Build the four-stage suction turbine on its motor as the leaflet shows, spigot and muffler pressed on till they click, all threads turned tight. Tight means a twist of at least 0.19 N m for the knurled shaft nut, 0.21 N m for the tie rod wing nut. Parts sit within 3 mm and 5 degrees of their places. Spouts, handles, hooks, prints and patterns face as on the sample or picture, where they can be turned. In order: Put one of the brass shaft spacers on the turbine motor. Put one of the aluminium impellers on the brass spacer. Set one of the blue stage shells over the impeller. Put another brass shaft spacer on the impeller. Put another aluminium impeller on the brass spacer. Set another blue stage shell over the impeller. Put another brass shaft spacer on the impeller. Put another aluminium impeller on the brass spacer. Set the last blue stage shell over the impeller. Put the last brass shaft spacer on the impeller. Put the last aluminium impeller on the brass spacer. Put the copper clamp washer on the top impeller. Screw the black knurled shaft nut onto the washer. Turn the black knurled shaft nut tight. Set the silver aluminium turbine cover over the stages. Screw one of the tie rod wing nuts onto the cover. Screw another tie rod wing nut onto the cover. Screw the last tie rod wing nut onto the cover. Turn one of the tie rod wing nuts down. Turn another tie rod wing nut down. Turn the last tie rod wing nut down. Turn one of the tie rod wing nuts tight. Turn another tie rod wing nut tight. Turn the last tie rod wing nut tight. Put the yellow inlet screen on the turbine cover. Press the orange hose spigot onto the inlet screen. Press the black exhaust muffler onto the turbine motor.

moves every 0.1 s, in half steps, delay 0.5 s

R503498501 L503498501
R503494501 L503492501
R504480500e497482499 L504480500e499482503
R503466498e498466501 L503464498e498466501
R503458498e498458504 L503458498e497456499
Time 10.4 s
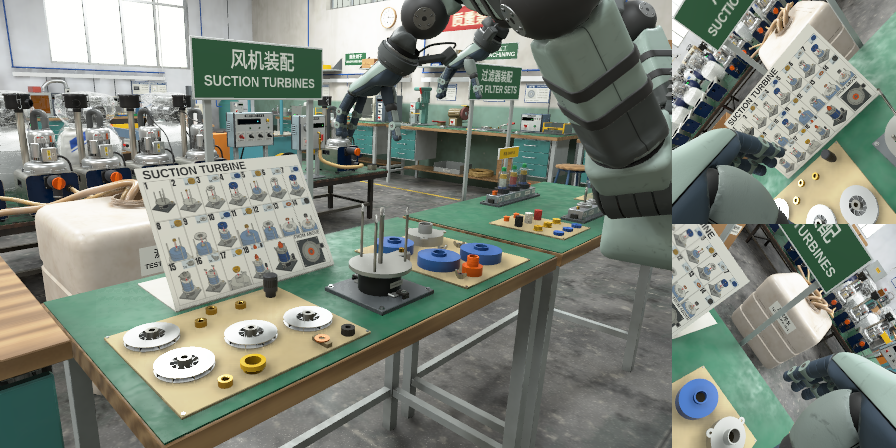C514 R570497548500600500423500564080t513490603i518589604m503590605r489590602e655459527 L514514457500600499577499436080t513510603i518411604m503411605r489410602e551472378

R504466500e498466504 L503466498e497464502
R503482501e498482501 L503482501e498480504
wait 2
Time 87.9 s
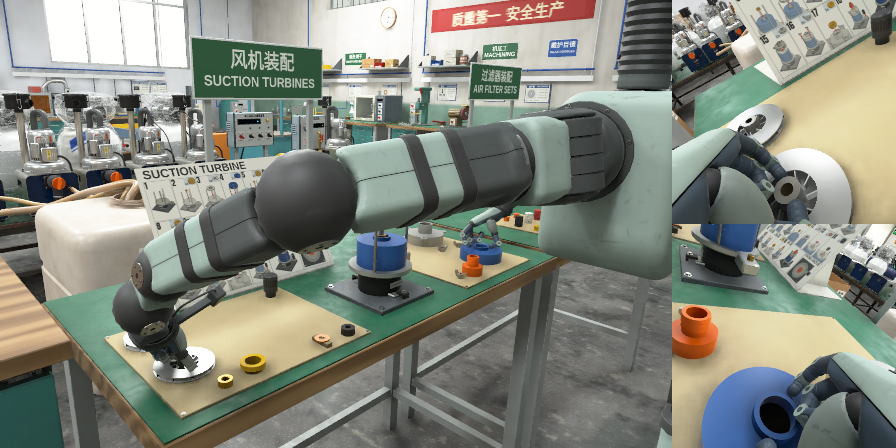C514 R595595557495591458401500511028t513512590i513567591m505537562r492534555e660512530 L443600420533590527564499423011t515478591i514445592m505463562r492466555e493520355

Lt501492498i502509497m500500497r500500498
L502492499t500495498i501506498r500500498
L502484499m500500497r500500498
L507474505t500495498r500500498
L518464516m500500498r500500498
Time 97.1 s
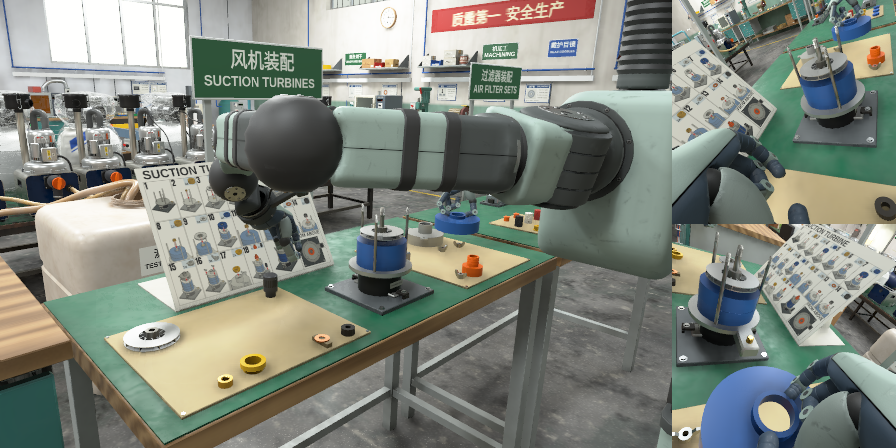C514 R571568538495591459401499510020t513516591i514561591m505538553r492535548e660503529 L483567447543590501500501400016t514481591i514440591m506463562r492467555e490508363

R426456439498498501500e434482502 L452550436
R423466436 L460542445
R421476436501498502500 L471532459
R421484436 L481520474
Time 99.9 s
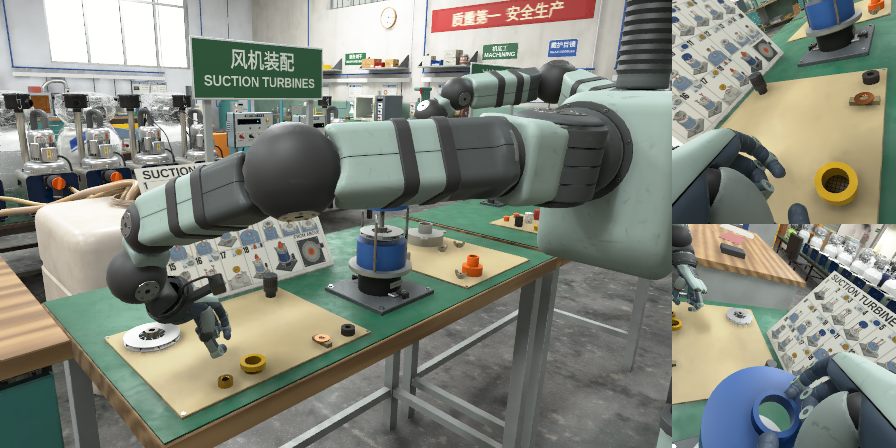C514 R523547500496590456400499507020t513516591i514561591m505538553r491536547e620489527 L460591417543590502504500400016t514481591i514440591m506463562r492467555e490515362

R503508500
hold
hold
hold
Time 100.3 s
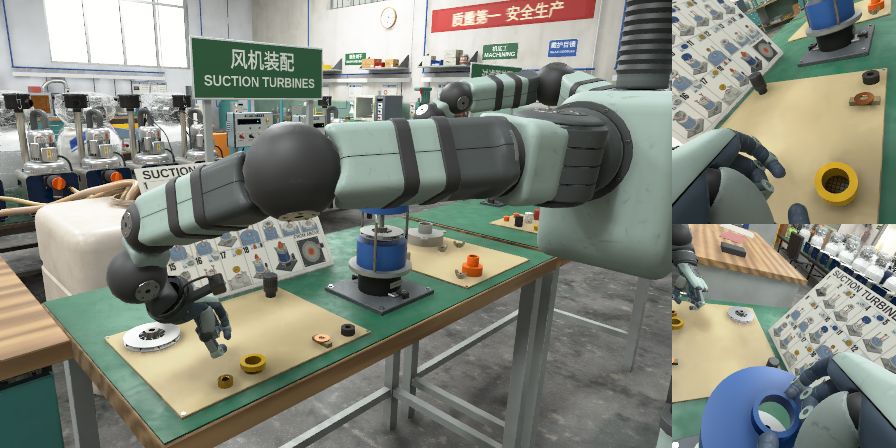C514 R523549500497589455400500507020t513516591i514561591m505538553r491536547e619491528 L460591417543590502504500400016t514481591i514440591m506463562r492467555e490515362

hold
R504506499 L505502493
R504516502e493520504 L507508484
R504534502e495528507 L508518470500498500500
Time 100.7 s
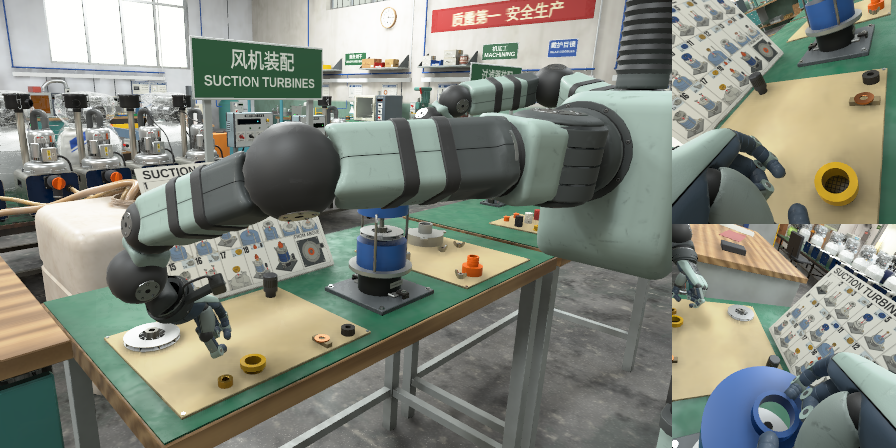C514 R523550500497589455400500507020t513516591i514561591m505538553r491536547e619491528 L460591417543590502504500400016t514481591i514440591m506463562r492467555e490515362

R504548499498500501500 L511526460
R504552499 L509532464
R504548499 L507534474
R503536500 L505528488
R503522500 L505520496
R503508500 L503508500
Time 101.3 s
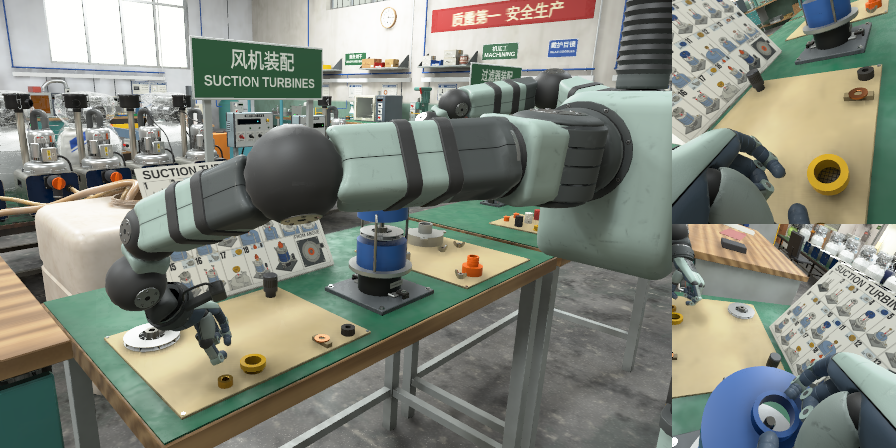C514 R523554500497589455400500507020t513516591i514561591m505538553r491536547e619494529 L460594414543590502504500400016t514481591i514440591m506463562r492467555e491515360

R504502499 L503502500
hold
hold
Rt501509497i502491497 Lt500498500i500502500
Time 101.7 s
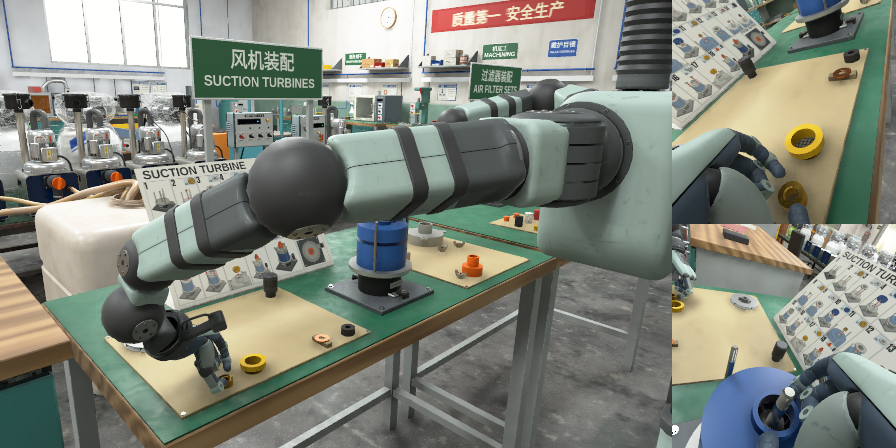C514 R523564500496589454400500507020t513516591i514561592m505538553r491536547e617500530 L461601408543590502505500400016t514481591i514440591m506463562r492467555e492518358

Rt500503499i500497499 Lt500495500i500505500
Rt500499500i499500500
R503496500i500501500 Lt501496500i501505500
R503488500t500498500i500501500 Li501504500
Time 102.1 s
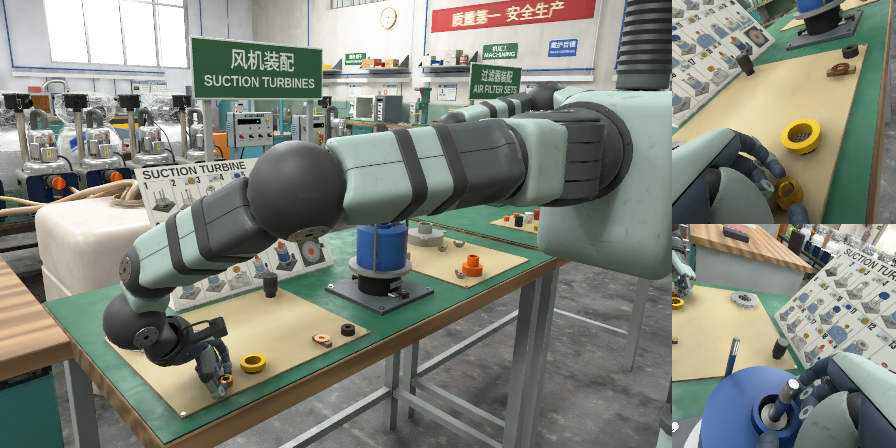C514 R523565500496589454400499507020t513516591i514561591m505538553r491536547e617500530 L461602408543590502505500400016t514481591i514440591m506463562r492467555e491519359

R503474500 Lt500502500i500501500
R503448500t499497500i500503500 Lt500498498i500504498m500500499
R507428505503500500500t499497500i499504500m500499503r500499503 Lt500493496i501508496m500500497r500500498
R513412515504502499500m500499506r500499504 Lt501489495i502510495
R517408527506504501500m500498506r500500505 Lm500500497r500500497
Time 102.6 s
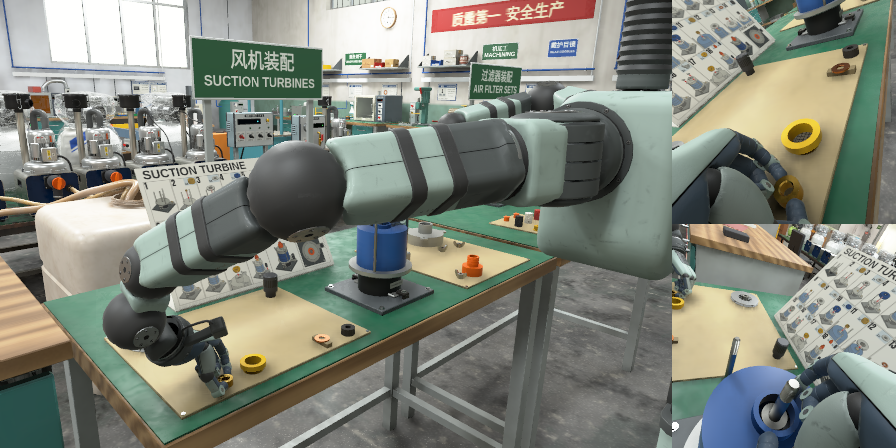C514 R524565500496589454400500507022t514516591i514562592m505538553r491536547e617500530 L461602408543590502505500400010t514477591i514445592m506463562r492467555e491519359

R526424544507504499500m500500505r501499505e530466496 L503488500t501488496i502512495m500500497
R534450560510504499500m500500504r501499504 L505476503r500500498
R544480578512506498500r501499503 L514464517t501488495m500500497r500500498
R549502590514506498500r500499502 L525458534r500500498
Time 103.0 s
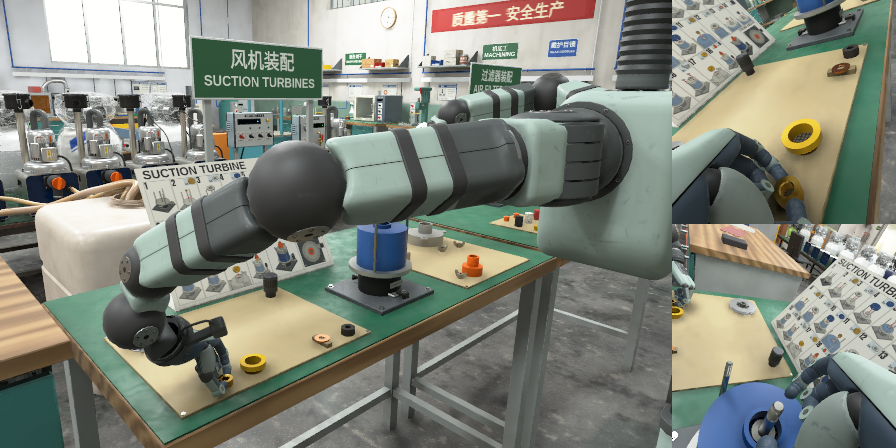C514 R524556500496589455400499507025t513513591i514565592m505537553r491536547e619495529 L461602408543590502505500400009t514477590i515447591m506463561r492467555e491519359

R551522593516508497500 L541450552
R551532593517508499500 L551444567m500500498r500500498
R549542590519510497500 L557444578500502500500e503494495
R547546588519510497500 L559446581e500498503
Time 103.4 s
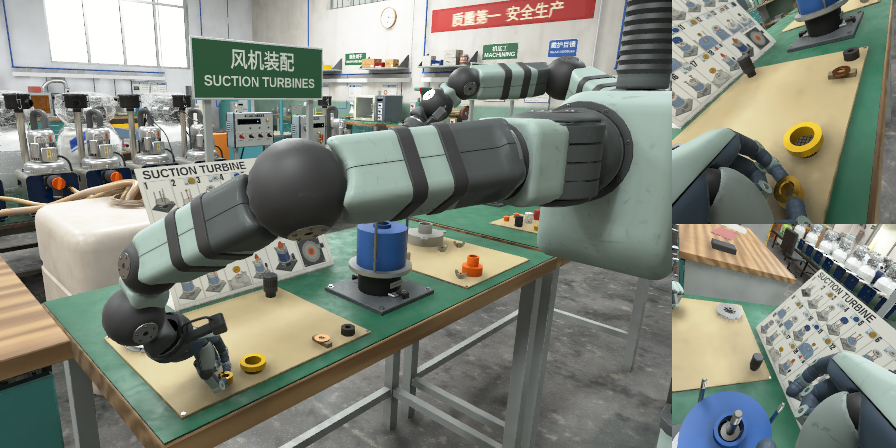C514 R528541509496591460400499510027t513512591i513566592m505536560r492534553e625487528 L461600409543590502505500400008t515476591i515447592m506463557r492467552e492518358

R545552585519510497500 L562448581500502500500m500499498r500499499
R545554582519510497500 L561446582
R545556582517510496500 L561446582
R546556584517508496500e508530509 L561448582500502500500
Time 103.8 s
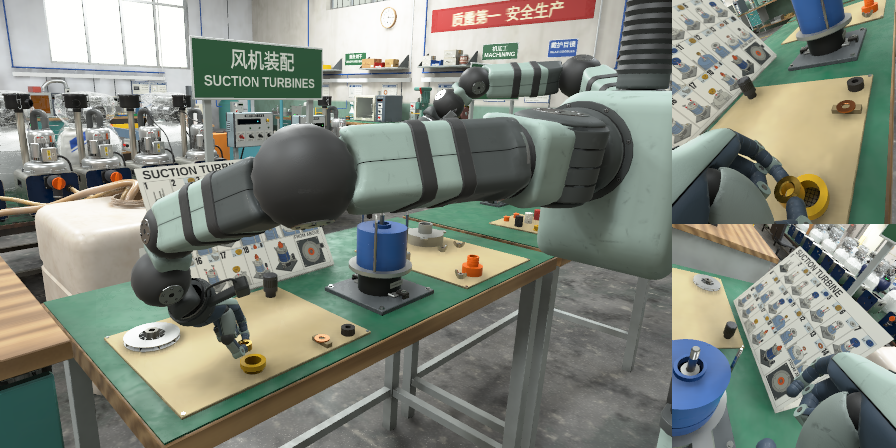C514 R538544528495595470401499515027t513512591i513566592m505536562r492534555e634487529 L468590418543590502505500400008t515476591i515447592m506463555r492467550e493514354

R545556582516508494500 L559448581i502512493r500499499
R545556582515508496500 L558448582
R545554582513506497500 L559448581502502499500
R544552581509504498500 L559448581
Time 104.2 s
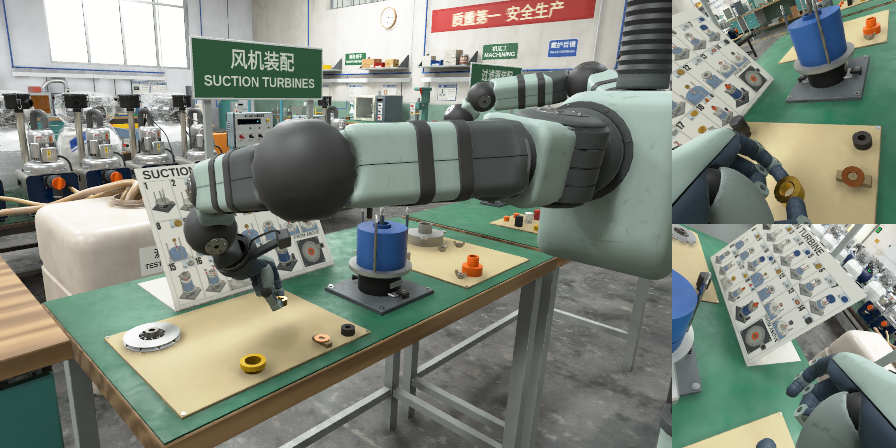C514 R547555547495599484403499522027t513512591i513566592m505536562r492533555e639490530 L480580435543590501503500400008t515476591i515447592m506462553r492466548e493513355

R540548573507504499500 L561452582501502502500e486484571
R534542563 L562456584e489484577
R524530545503502500500 L563462585500502500500e491482583
R515516527 L563466585e497482591
